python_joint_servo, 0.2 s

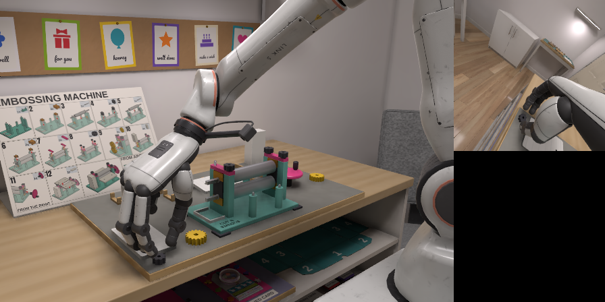R joints -23 8 122 37 57 -121, 429 305 60, 0 3 -100, -6 100 3, 27, tips 21 42 176, 33 90 178, 9 90 178, -14 57 94, -30 56 85. Torso joints 476. Base. Camera -160 634 415, 75 -61 -27, -63 -78 2
arm.servo_j([-0.395, 0.144, 2.121, 0.638, 0.989, -2.107])
arm.gripper.move(0.027)
arm.move_thumb(0.021, 0.042, 0.176)
arm.move_index(0.033, 0.090, 0.178)
arm.move_middle(0.009, 0.090, 0.178)
arm.move_ring(-0.014, 0.057, 0.094)
arm.move_little(-0.030, 0.056, 0.085)
torso.move(0.476)
base.move(0.000, 0.000, 0.000)

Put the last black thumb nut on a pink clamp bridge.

arm.servo_j([-0.395, 0.157, 2.129, 0.656, 0.974, -2.122])
arm.move_index(0.033, 0.091, 0.178)
